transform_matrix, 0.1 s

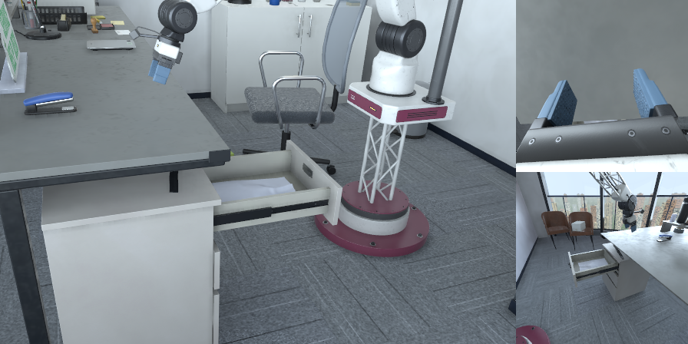R 1067 231 870, 37 8 -93, -1 -100 -9, 76. Camera 1307 1660 1273, -34 -83 -45, -93 36 5
matrix: 0.931 -0.007 0.366 1.067 -0.039 -0.996 0.080 0.231 0.364 -0.089 -0.927 0.870; gripper: 0.076

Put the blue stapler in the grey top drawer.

matrix: 0.925 -0.005 0.380 1.120 -0.037 -0.996 0.077 0.214 0.378 -0.085 -0.922 0.873
